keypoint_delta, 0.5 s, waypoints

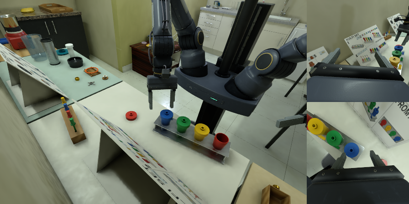R 54 394 453, 5 94 -33, -99 0 -15, 75. L 360 250 205, -98 7 -20, -17 35 92, 110. Base. Camera 1329, 3 64 77, 100 -5 0

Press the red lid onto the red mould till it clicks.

R423545543448499451462499558 L500500500
